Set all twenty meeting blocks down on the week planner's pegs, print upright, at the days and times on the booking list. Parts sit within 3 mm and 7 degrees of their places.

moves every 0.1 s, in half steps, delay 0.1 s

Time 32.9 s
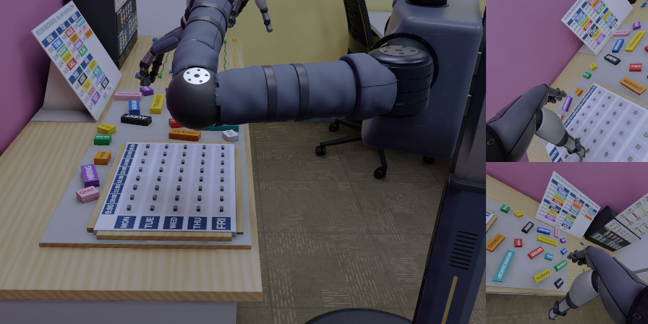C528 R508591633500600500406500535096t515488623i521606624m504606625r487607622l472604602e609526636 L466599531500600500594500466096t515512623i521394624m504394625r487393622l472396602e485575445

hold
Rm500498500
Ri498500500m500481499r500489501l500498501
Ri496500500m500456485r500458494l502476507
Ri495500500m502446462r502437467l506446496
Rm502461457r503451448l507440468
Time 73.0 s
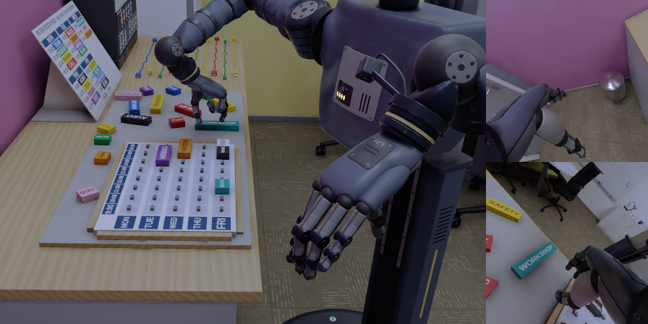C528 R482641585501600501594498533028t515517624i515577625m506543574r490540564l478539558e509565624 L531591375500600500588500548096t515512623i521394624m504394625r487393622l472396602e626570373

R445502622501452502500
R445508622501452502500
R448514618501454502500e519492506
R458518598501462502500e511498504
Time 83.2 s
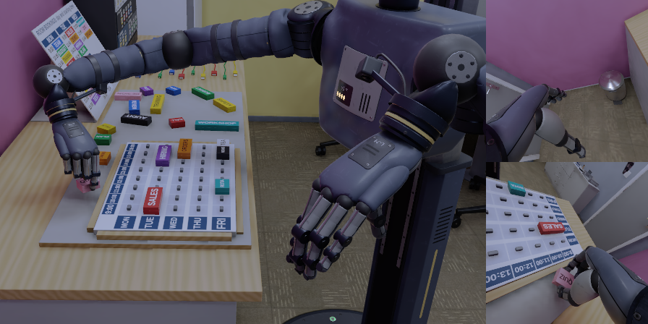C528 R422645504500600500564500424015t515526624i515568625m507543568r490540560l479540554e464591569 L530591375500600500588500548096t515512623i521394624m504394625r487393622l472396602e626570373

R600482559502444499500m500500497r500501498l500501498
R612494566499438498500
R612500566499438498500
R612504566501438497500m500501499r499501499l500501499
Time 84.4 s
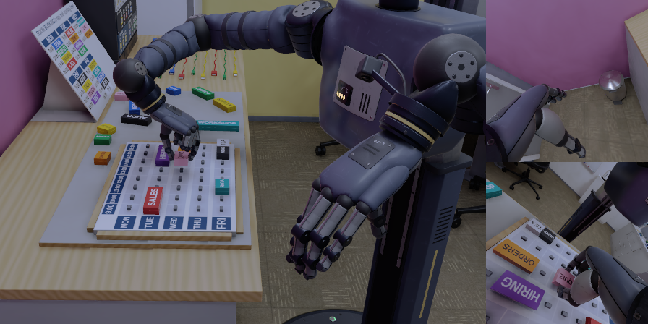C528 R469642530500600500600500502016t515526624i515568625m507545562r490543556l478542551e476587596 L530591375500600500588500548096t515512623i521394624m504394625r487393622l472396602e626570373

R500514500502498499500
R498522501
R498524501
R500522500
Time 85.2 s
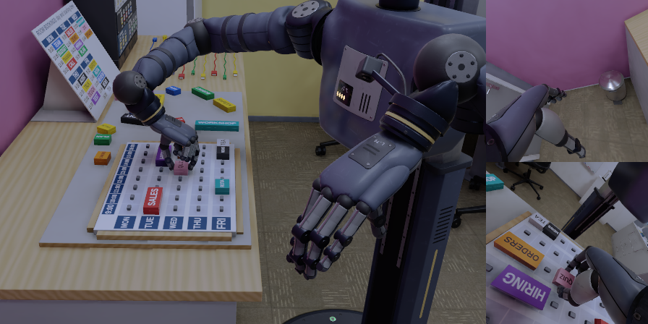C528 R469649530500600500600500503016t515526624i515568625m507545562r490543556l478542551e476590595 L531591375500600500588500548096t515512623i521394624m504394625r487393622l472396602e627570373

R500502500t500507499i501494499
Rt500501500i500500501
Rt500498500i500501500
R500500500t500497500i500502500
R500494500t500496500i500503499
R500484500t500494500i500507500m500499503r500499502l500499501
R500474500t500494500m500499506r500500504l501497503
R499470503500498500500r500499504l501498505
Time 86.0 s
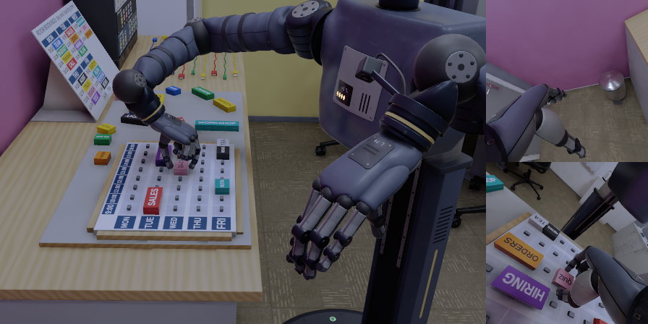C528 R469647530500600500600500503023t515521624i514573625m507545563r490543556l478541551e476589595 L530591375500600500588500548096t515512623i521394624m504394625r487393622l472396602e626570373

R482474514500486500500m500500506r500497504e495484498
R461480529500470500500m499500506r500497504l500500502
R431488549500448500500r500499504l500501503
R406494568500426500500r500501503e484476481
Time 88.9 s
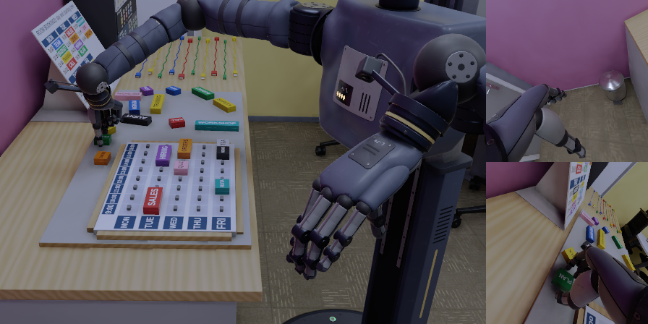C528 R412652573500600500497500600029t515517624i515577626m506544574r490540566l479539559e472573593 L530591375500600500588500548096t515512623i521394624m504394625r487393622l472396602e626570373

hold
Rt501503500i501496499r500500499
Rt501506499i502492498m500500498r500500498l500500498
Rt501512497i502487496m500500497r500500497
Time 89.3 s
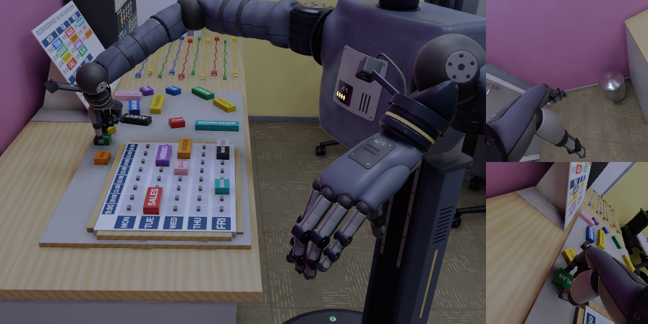C528 R412652573500600500497500600017t515524625i515569626m506544574r490540566l479539559e472573593 L531591375500600500588500548096t515512623i521394624m504394625r487393622l472396602e626570373

R500496500t501514496m500500497r500500497l500500497
R500476500t501515496i501486496m500500497r500500497
R503454501500502500500m500500497r500500497l501501498
R514452497500514500500m500500497r500500497l501501498
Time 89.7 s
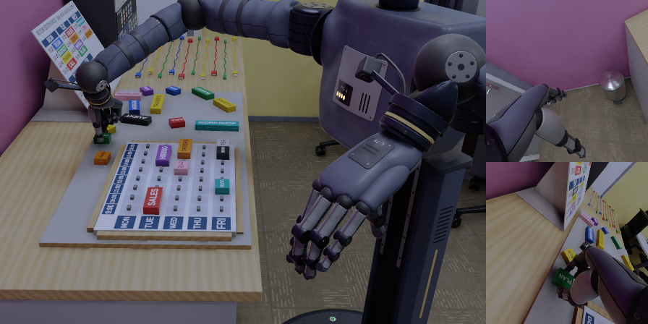C528 R412650573500600500497500600015t515525624i515567625m506544570r490540563l479540556e472572593 L530591375500600500588500548096t515512623i521394624m504394625r487393622l472396602e626570373

R529462492500530500500m500500497r500500497l500501498
R553474484500554500500
R573484481500576500500m500500497r500501497l500500498
R581492479500584500500
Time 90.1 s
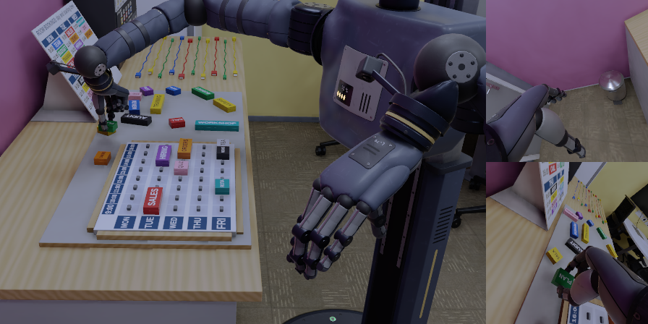C528 R419641571500600500521500598015t515525624i515567625m506544566r490540559l479541554e473571594 L531591375500600500588500548096t515512623i521394624m504394625r487393622l472396602e626570373

R582498481499584498500m500501497l500501498e507502514
R582500481499584498500r499501499e513502520
R584500480499586498500e520504530
R584504480499586498500
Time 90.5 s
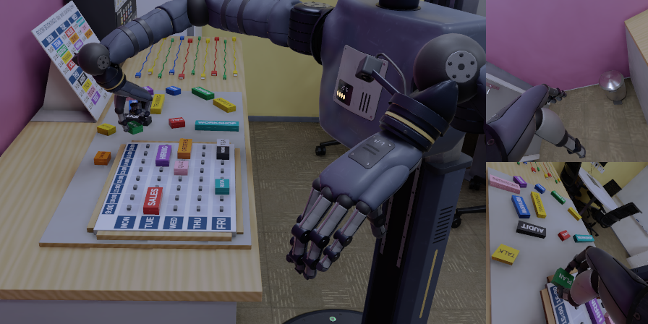C528 R437640566499600500575500566016t515525624i515567625m506545563r490541557l478542552e475571597 L530591375500600500588500548096t515512623i521394624m504394625r487393622l472396602e627570373

R579506480499582498500r500501499l500500499
R565510483499566498500
R546510488497548499500
R524506494497526499500
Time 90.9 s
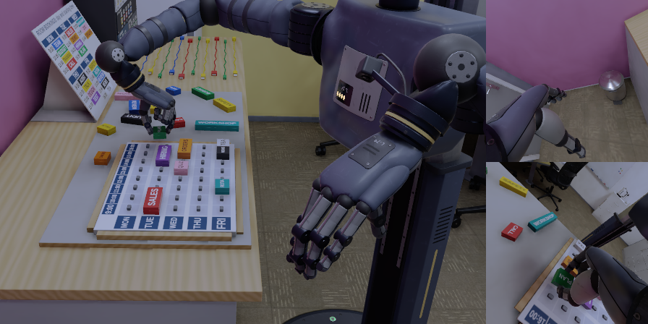C528 R453641562499600501599500514016t515525624i515567625m506545563r490542556l478542551e482573606 L531591376500600500588500548096t515512623i521394624m504394625r487393622l472396602e626570373

hold
R500502500499502498500
R500502500
hold
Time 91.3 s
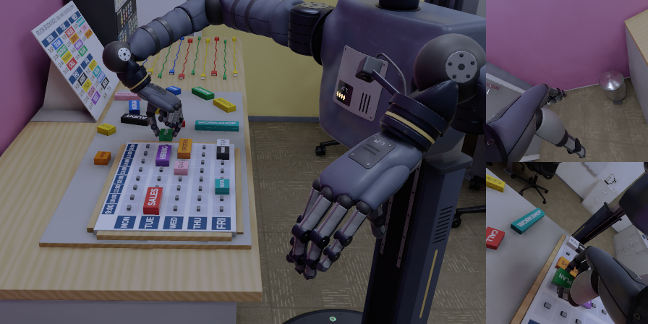C528 R456642561500600500600500502016t515525624i515567625m506545563r490543556l478542551e485573608 L530591375500600500588500548096t515512623i521394624m504394625r487393622l472396602e626570373

R500506500
R500516500500498500500
R500522500
R500524500
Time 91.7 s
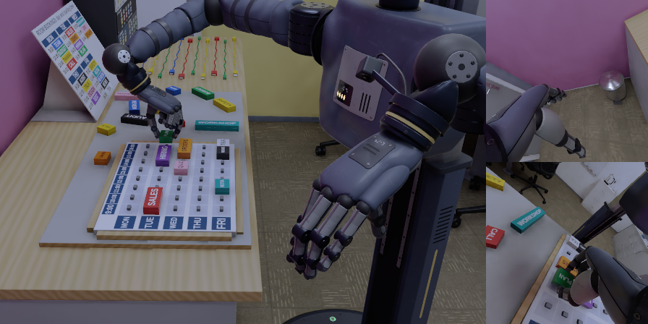C528 R456644561500600500600500503016t515525624i515567625m506545563r490543556l478542551e484573608 L531591375500600500588500548096t515512623i521394624m504394625r487393622l472396602e626570373

R500522500
R500518500
hold
hold
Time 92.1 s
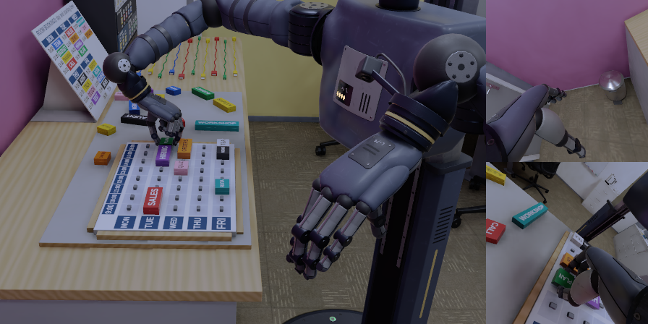C528 R456649561500600500600500503016t515525624i515567625m506545563r490543556l478542551e483574607 L530591375500600500588500548096t515512623i521394624m504394625r487393622l472396602e626570373

hold
R500502500t501511498i502490498
R500504500t500504499i501497499
R500502500t500499500i500501500
R500500500t500498500i500502500
R500494500t500497500i500504500
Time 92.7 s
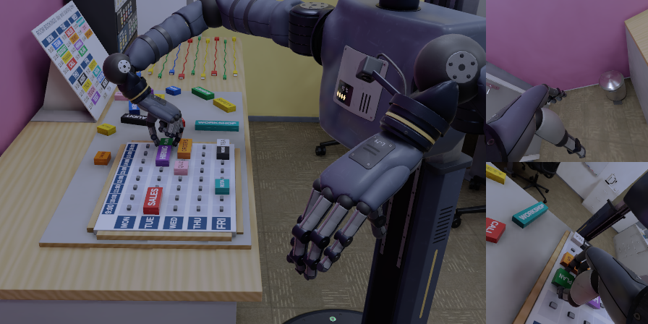C528 R456649561500600500600500503018t515524624i515568625m506545563r490543556l478542551e483574607 L531591375500600500588500548096t515512623i521394624m504394625r487393622l472396602e627570373

R500484500
R502474499
R502470504i500501500m500499504r500498502l500499501
R495474521i500501500m500498507r500498506l501498505
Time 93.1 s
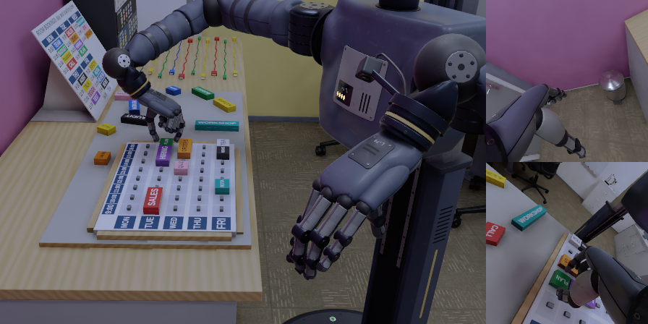C528 R456645561500600500600500503022t515522624i515571625m506545563r490542556l478542551e484574607 L531591375500600500588500548096t515512623i521394624m504394625r487393622l472396602e626570373

R489482544m500498507r500500505l501499504
R482490579m500500506r500500503l501498504
R475494609m500501504r500500502l501498503
R474498621m500500502r500500502l501499503
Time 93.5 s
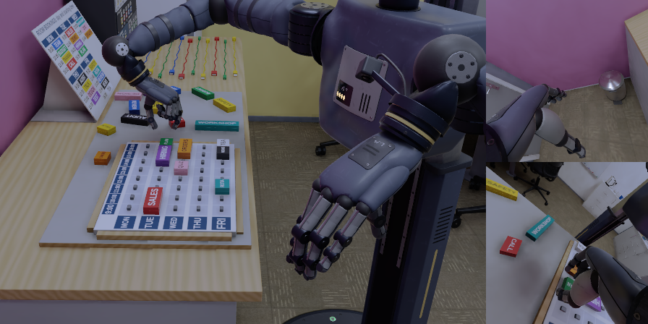C528 R453641574500600500600500503021t515521624i515572625m506543572r490541561l479539556e488573611 L530591375500600500588500548096t515512623i521394624m504394625r487393622l472396602e626570373

R472500622m500500502r500500502
R472500622r500500502
R472500622r500500502l500500501
R472500622l500500501
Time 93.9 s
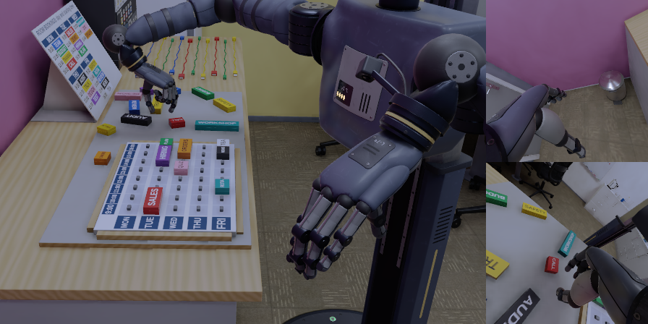C528 R448641601501600499600499503021t515521624i515573625m506543574r490541564l479539558e494573616 L530591375500600500588500548096t515512623i521394624m504394625r487393622l472396602e627570373

R470502623r500499501
R469508621r500499501
R471514616e460504469
R478518594
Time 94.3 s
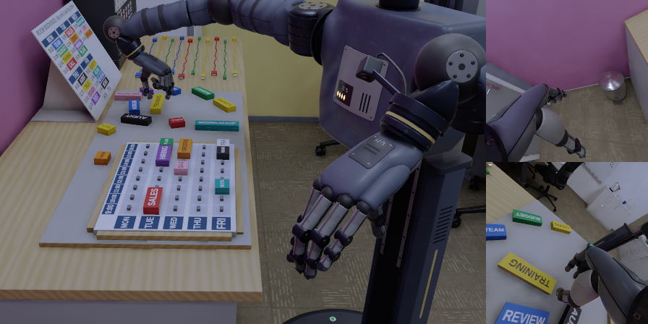C528 R442642628501600499600499502022t515521624i515573625m506543574r490540566l479539559e491574614 L531591376500600500588500548096t515512623i521394624m504394625r487393622l472396602e627570373

R482518565
R490514534504498503500
hold
hold
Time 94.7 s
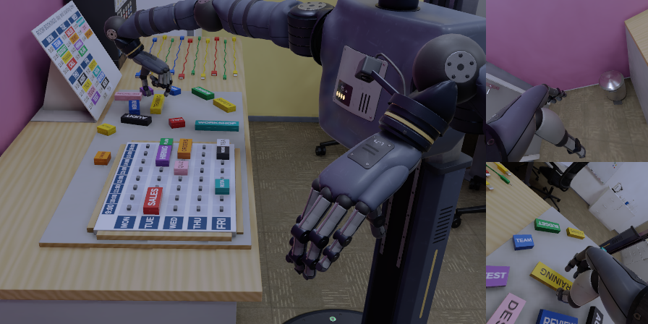C528 R439645640500600500600500503022t515521624i515573625m506543574r490540566l479539559e483577606 L530591375500600500588500548096t515512623i521394624m504394625r487393622l472396602e627570373

hold
R498516501500500500500t500495500i500504500
R498532501
R498534501
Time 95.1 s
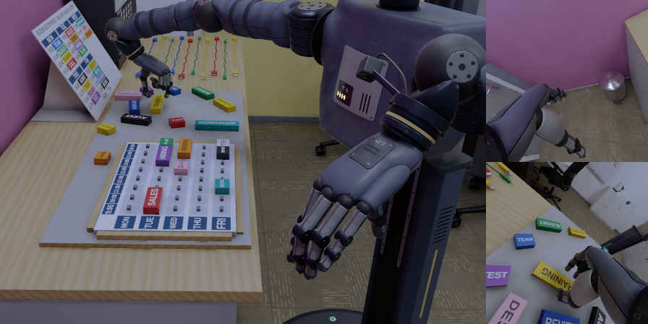C528 R439647640500600500600500503025t515519624i515575625m506543574r490540566l479539559e482577606 L531591375500600500588500548096t515512623i521394624m504394625r487393622l472396602e626570373

R498526501
R500512500
hold
R502500499
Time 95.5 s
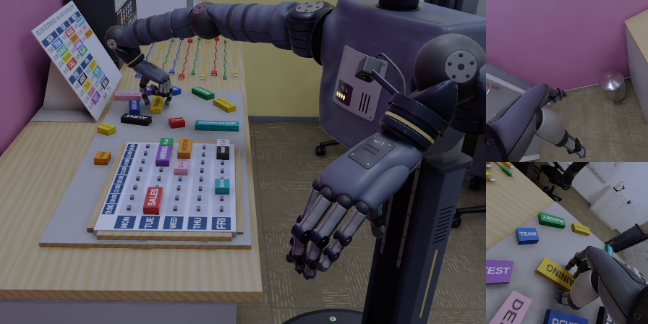C528 R439652640500600500600500503028t515517624i515577625m506543574r490540566l479539559e480581603 L530591375500600500588500548096t515512623i521394624m504394625r487393622l472396602e626570373

hold
hold
Rt500505500i500496500
Rt500513500i500489500
Ri500489500
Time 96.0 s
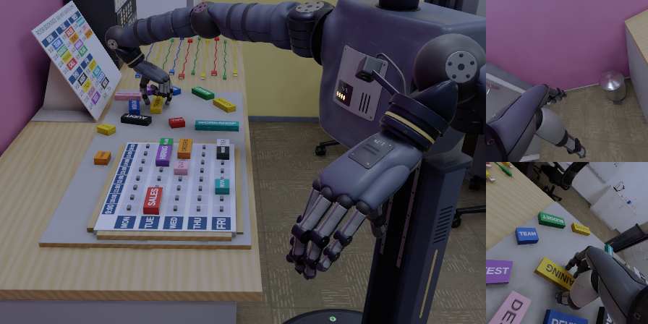C528 R439652640500600500600500503027t515518624i515576625m506543574r490540566l479539559e480581603 L530591375500600500588500548096t515512623i521394624m504394625r487393622l472396602e626570373

Rt500503500i500497500
Rt501506498i501494498m500500498r500501498l500501499
Rt502512497i502489497m500500497r500500497l501500497
R500496500i502488497m500500497r500500497l501500497
R500474500t501513497i501487497m500500497r500500497l501501497
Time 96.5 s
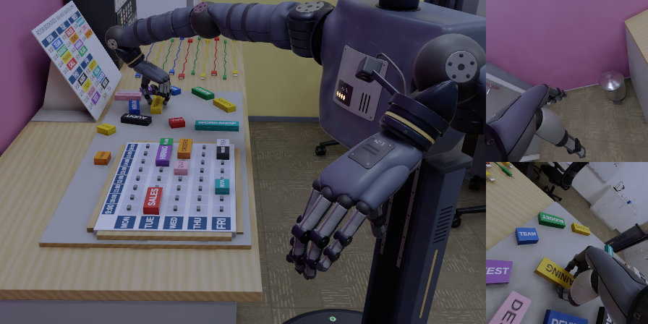C528 R439652640500600500600500503015t515526624i515568625m506543572r490540564l479539558e480581603 L530591375500600500588500548096t515512623i521394624m504394625r487393622l472396602e626570373

R500456496i501487497m500500497r500500497l501500498
R502462477m500500497r500500497l500500498
R503480453m500500497r500500497l500500498
R506490419
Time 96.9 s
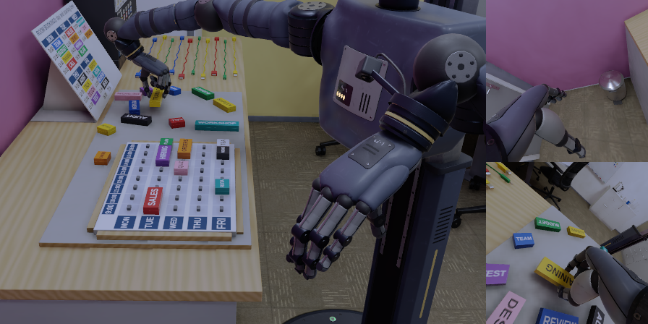C528 R439645638500600500600500503015t515526624i515568625m507543568r490540560l479539554e484576607 L531591375500600500588500548096t515512623i521394624m504394625r487393622l472396602e626570373

R508494388m500500497r500501498l500501498
R509496372
R512494368
R511486367m500501498r499501498l500501499
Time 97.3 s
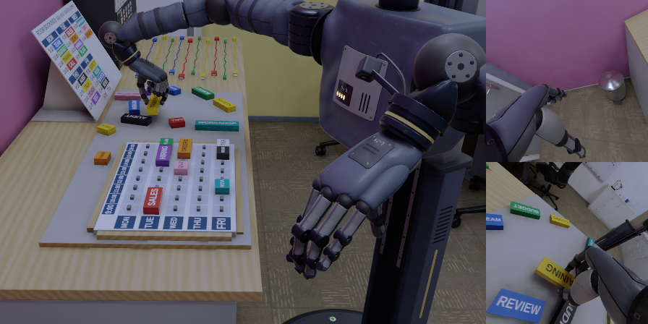C528 R440644616499600501600501503015t515526624i515568625m507543565r490541558l479540552e489574612 L531591376500600500588500548096t515512623i521394624m504394625r487393622l472396602e626570373

R509478368497502499500
R509482368e472492476 Le500502500
R510492365m500501499r500502499l500501500
R510498365
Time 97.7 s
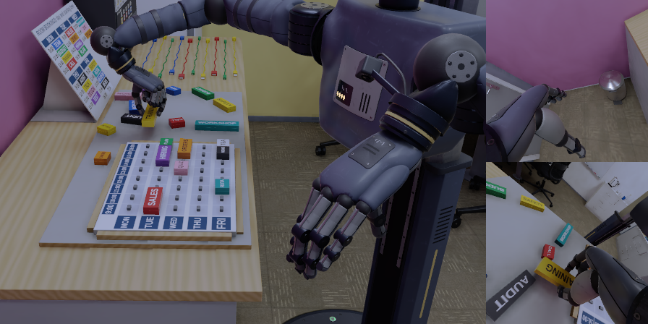C528 R442640587499600501600501503015t515526624i515568625m507544563r490542556l478541551e487573610 L531591376500600500588500548096t515512623i521394624m504394625r487393622l472396602e626570373

R509502368
R509504368
R510506369
R508510393
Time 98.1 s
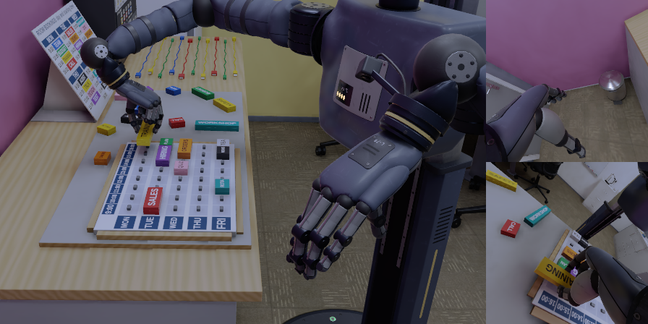C528 R444640558499600501600501503016t515526624i515568625m507545562r490543556l478542551e477573600 L530591375500600500588500548096t515512623i521394624m504394625r487393622l472396602e626570373

R506512423e470500455
R502508459
hold
hold
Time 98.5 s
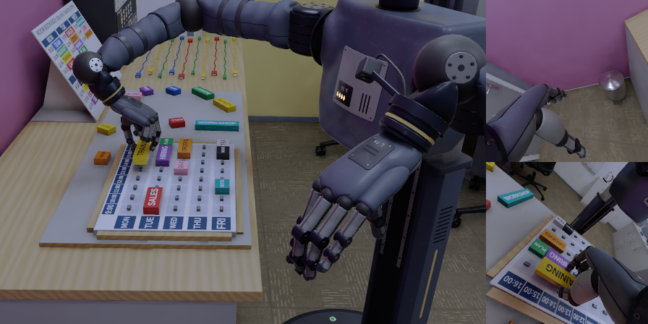C528 R445642540500600500600500503016t515526624i515568625m507545562r490543556l478542551e470573590 L530591375500600500588500548096t515512623i521394624m504394625r487393622l472396602e626571373

hold
R500506500
R499514498
R498520501
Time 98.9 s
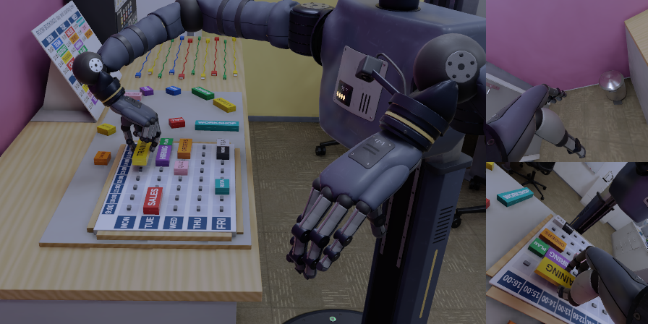C528 R445643540500600500600500503016t515526624i515568625m507545562r490543556l478542551e470573590 L530591375500600500588500548096t515512623i521394624m504394625r487393622l472396602e626571373

R499524503
R501522502
R500516500
R500510500
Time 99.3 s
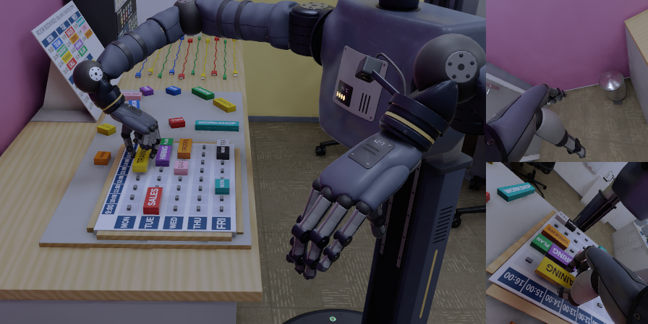C528 R445647540500600500600500503016t515526624i515568625m507545562r490543556l478542551e470575589 L530591375500600500588500548096t515512623i521394624m504394625r487393622l472396602e626571373

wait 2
R500502500t500507499i501494499
Rt500501500i500500501
Rt500498500i500501500
R500500500t500497500i500503500
R500494500
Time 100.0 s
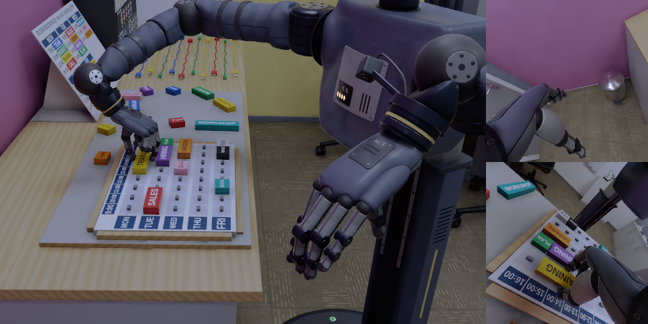C528 R444649540500600500600500503017t515525624i515569626m507545562r490543556l478542551e470576589 L531591375500600500588500548096t515512623i521394624m504394625r487393622l472396602e626571373

R501484502i500503500
R503474501
R499470503500498500500t500499500m500499504r500499502l500499501
R489474514500490500500i500501500m500499506r500498506l501498505
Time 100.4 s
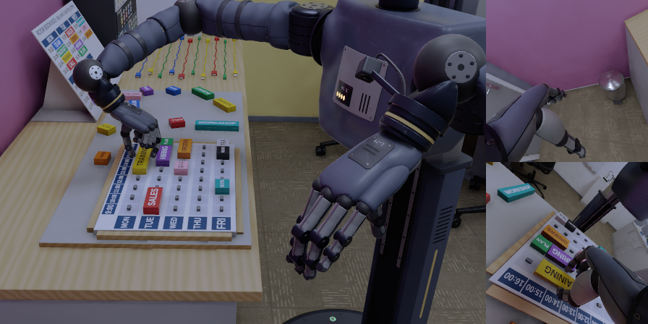C528 R445646540500600500600500503021t514523624i515572625m507545562r490543556l478542551e470575590 L530591375500600500588500548096t515512623i521394624m504394625r487393622l472396602e626571373

R476482532500480500500t501499500m500500506r500499504l500499503
R458490559502466499500m500500506r500497504l501499505
R442494581502452499500t500499500m500500505r500498504l501499504
R437496588500446500500t500499500m500499504
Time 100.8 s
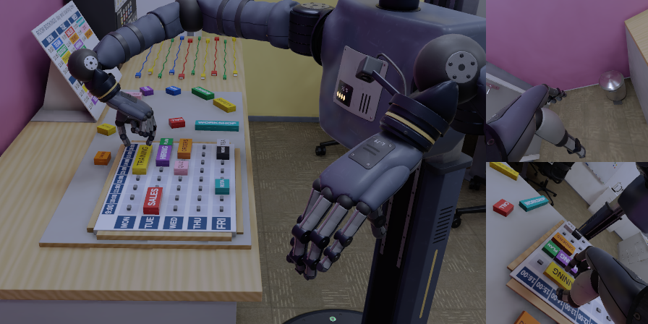C528 R440641548500600500598500518022t515522624i515573625m507544570r490541561l478540555e470573590 L531591375500600500588500548096t515512623i521394624m504394625r487393622l472396602e626571373

R436498591500446500500m500500502r500500502l500500502e500490500
R437500593501446502500m500500501r500500502l500500501e500488500
R437502593503446501500
R436506591503446501500r500501501
